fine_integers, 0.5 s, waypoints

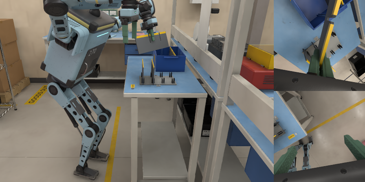R 484 -399 1176, 1 0 -100, 0 -100 0, 110. L 472 94 1085, 31 -17 -94, 81 -47 35, 3. Base. Camera 793 -1332 1348, -26 88 -40, 96 29 1
48375,-39854,117647,31384,31,116,11000,47151,9376,108496,24468,14108,2711,330,0,0,0

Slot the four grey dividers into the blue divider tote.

48354,-39834,117659,31380,32,113,11000,50635,22360,108651,21260,22197,1307,97,-2,28,2
